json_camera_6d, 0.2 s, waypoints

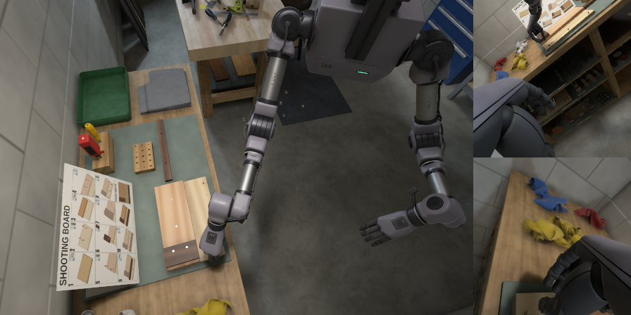R -72 344 979, -2 50 87, -27 83 -48, 14, tips 15 33 125, 22 61 125, 5 62 125, -11 40 66, -27 37 60. L 509 258 957, -3 49 87, 97 -20 14, 88, tips 15 5 124, 25 -98 126, 5 -98 125, -15 -99 122, -38 -94 107. Base. Camera 1109, 2 -49 -87
{"right": {"position": [-0.072, 0.344, 0.979], "rotation": [0.962, 0.247, -0.118, -0.273, 0.833, -0.482], "gripper": 0.014, "thumb": [0.015, 0.033, 0.125], "index": [0.022, 0.061, 0.125], "middle": [0.005, 0.062, 0.125], "ring": [-0.011, 0.040, 0.066], "little": [-0.027, 0.037, 0.060]}, "left": {"position": [0.509, 0.258, 0.957], "rotation": [-0.245, -0.847, 0.473, 0.969, -0.201, 0.143], "gripper": 0.088, "thumb": [0.015, 0.005, 0.124], "index": [0.025, -0.098, 0.126], "middle": [0.005, -0.098, 0.125], "ring": [-0.015, -0.099, 0.122], "little": [-0.038, -0.094, 0.107]}, "base": [0.000, 0.000, 0.000]}

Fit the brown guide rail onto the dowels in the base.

{"right": {"position": [-0.072, 0.339, 0.970], "rotation": [0.962, 0.247, -0.118, -0.273, 0.833, -0.482], "gripper": 0.014, "thumb": [0.015, 0.033, 0.125], "index": [0.021, 0.061, 0.125], "middle": [0.005, 0.062, 0.125], "ring": [-0.011, 0.040, 0.066], "little": [-0.027, 0.037, 0.060]}, "left": {"position": [0.509, 0.258, 0.958], "rotation": [-0.245, -0.847, 0.472, 0.969, -0.201, 0.143], "gripper": 0.088, "thumb": [0.015, 0.004, 0.125], "index": [0.025, -0.098, 0.126], "middle": [0.005, -0.098, 0.126], "ring": [-0.015, -0.099, 0.122], "little": [-0.039, -0.096, 0.106]}, "base": [0.000, 0.000, 0.000]}
